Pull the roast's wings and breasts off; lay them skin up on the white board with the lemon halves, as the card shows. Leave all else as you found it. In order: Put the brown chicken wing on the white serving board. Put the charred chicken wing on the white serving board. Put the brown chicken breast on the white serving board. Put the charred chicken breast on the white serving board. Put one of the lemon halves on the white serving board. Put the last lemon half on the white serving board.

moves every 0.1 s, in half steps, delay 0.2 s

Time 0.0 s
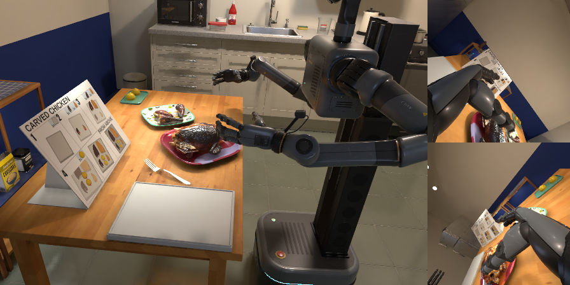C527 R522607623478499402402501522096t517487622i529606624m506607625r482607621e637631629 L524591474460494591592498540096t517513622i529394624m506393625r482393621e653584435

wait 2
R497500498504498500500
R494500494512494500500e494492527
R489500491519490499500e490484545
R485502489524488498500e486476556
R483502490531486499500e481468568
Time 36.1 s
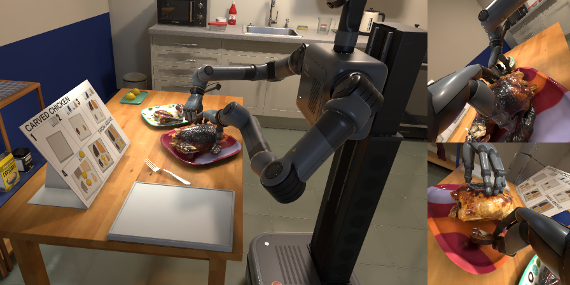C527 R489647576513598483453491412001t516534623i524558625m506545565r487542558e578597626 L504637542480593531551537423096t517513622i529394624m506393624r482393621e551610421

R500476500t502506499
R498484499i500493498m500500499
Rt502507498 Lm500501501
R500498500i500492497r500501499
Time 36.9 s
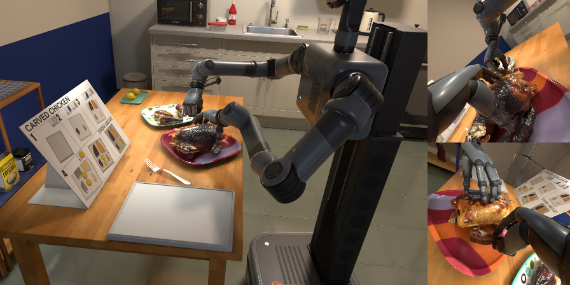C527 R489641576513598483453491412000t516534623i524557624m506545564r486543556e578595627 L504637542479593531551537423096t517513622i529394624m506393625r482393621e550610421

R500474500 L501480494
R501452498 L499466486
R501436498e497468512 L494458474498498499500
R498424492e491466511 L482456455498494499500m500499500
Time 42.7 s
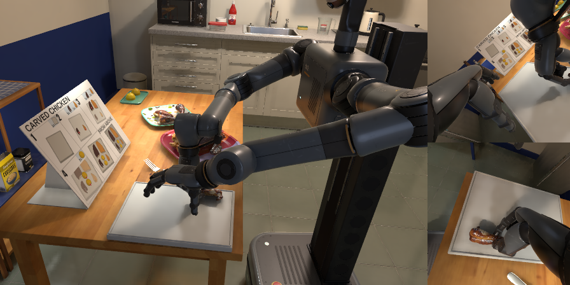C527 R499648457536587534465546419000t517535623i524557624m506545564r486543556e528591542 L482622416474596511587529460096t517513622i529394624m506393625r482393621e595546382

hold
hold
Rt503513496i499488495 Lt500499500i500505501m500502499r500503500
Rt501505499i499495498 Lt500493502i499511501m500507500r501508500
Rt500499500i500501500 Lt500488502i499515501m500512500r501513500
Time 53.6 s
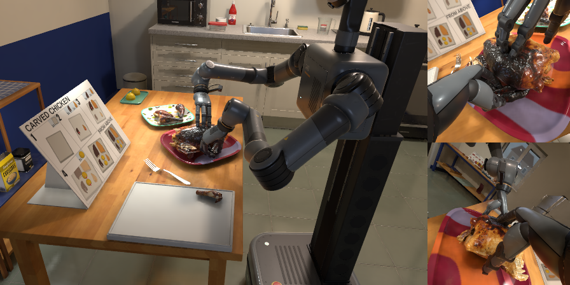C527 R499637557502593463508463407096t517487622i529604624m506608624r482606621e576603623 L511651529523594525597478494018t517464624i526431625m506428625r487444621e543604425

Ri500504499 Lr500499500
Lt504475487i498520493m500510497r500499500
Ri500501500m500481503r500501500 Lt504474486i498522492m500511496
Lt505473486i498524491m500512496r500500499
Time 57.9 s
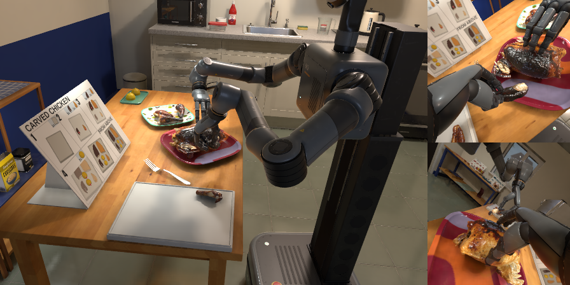C527 R497632557508589456514455412083t517501626i528597625m506604624r483601621e571604620 L503630501535593511590469470005t516457621i525437624m506434623r486438621e547585405

R478504499479478488500t500498499i500501500 L462502413491534488500t506475487m500509496r500501500
R479502497482480492500 L470502413490534490500
R486502496485484494500 L474502413492534491500
R489502498490488494500 L478502414491536488500
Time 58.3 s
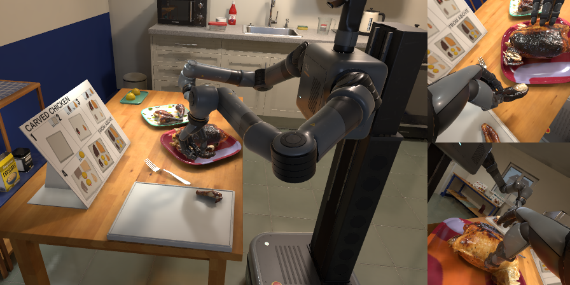C527 R493632557521581446523442422087t517496624i528598625m506601624r483600621e559606612 L495630484543590497579460453004t516456621i525437624m506434623r486438621e549579400

R496502500493494496500 L485502415491536488500e502478492
R497500501498498499500 L487502414490534490500
L493502413490534490500
L500502412490534490500
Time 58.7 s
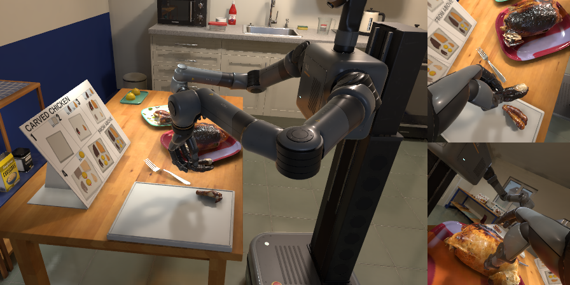C527 R491632557528576442526436428089t517494623i528599625m506601624r483600621e554606608 L491631462547585477559450436004t516456621i525437624m506434623r486438621e550575398

L505502415491534488500
L507506416491534488500
L508512419492532491500
L512522424492530491500t507480491i499519492m500508497
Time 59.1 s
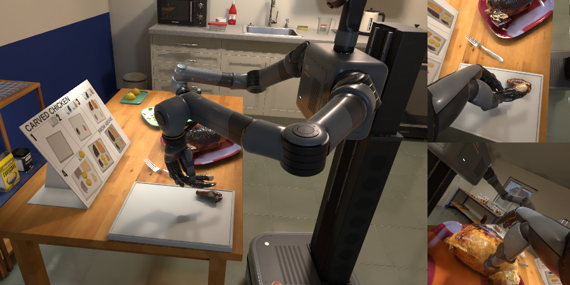C527 R491632557528577442526436428089t517494623i528599625m506601624r483600621e554606608 L491631446547580462540443428004t516456621i525437624m506434623r486438621e552573397

L512530431492528491500t506486494i499516494m500506498
L511538442493524492500
L511542453494518494500t505485494
L508542466496514495500
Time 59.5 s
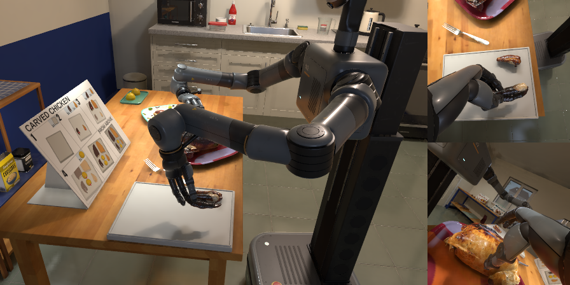C527 R491632557528577442526436428089t517494623i528599625m506601624r483600621e554606608 L494636429542574448519436425005t517457622i525437624m506435623r486438621e554574395

L506534478497510498500
L503526490498504499500
L500516496
L500510500
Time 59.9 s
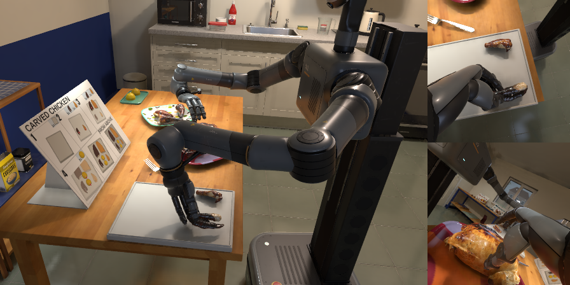C527 R491632557528577442526436428089t517494623i528599625m506601624r483600621e554606608 L495645422539571442511434426005t517458622i525437624m506436623r486438621e555576395

L500506500e497494501
hold
hold
hold
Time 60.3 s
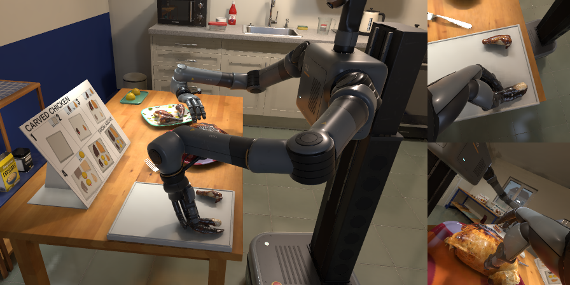C527 R491632557528577442526436428089t517494623i528599625m506601624r483600621e554606608 L495646422539571442511434426005t517458622i525437624m506436623r486438621e554576395

hold
hold
L503498499
hold
Lt504483493m500504498
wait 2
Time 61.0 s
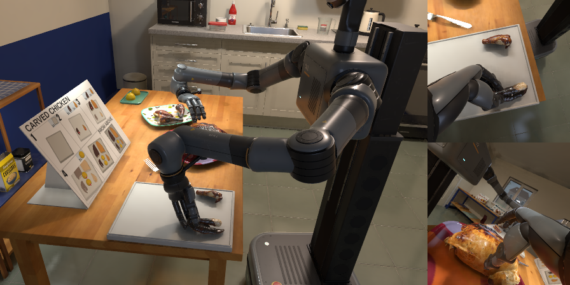C527 R491632557528577442526436428089t517494623i528599625m506601624r483600621e554606608 L495646422539572442511434426005t517458622i525437624m506435623r486438621e555576395

Lt502490496i499509497m500503499
Lt501498500i500502500m500501500
Lt500501500i500499500m500499500r500499500
Lt501501500i500499500m500499500r500498500
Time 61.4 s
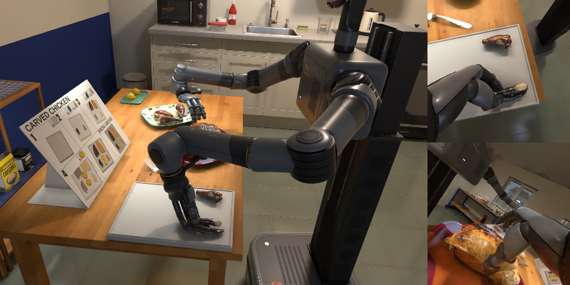C527 R491632557528577442526436428089t517494623i528599625m506601624r483600621e554606608 L495646422539572442511434426005t517458622i525437624m506435623r486438621e555576395

Lt500501500i500498500m500498500r500497500
Lt500502500i500498500m500497500r500497500
Lt500513500i501492500m500492500r499493500
Lt500521501i501487500m500487501r499488500
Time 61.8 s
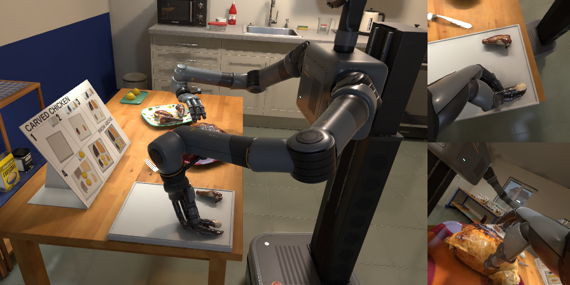C527 R491632557528577442526436428089t517494623i528599625m506601624r483600621e554606608 L495646422539572442511434426010t517460623i525434624m506433623r486436621e555576395

Lt500524501i502483500m500485501r499485500
Lt500519500i501486500m500480501r499486500
L502504501i501493500m500478500
Lt500506500i500499500m500478500r499489500
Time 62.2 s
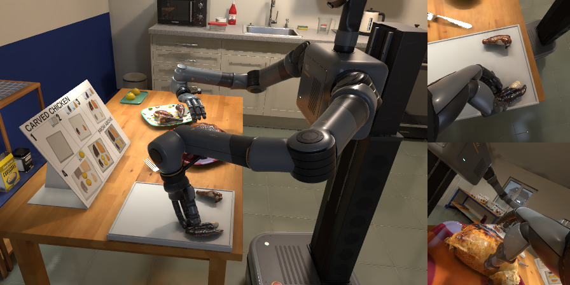C527 R491632557528577442526436428089t517494623i528599625m506601624r483600621e554606608 L495645422539572442511434426045t517482624i527419625m506424624r485424621e555575395

R498502499 Lm500480499r499490500
Lm500480499r499491500
Lm500480500r499492500
Lm500480500r499492500
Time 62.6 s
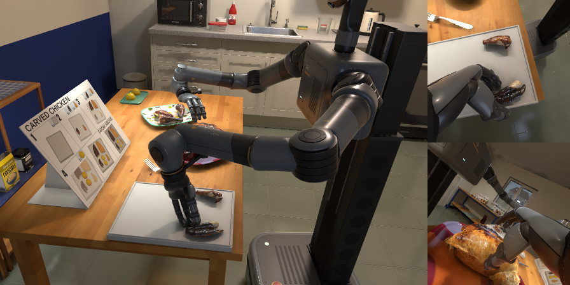C527 R491632557528577442526436428089t517494623i528599625m506601624r483600621e554606608 L495644421538572442512434426060t517491624i527415625m506414623r484417620e555575394

Lm500480500
L501516505m500479500
L500514507m500479500r499493501
L499512509m500478500
L500510512m500478499
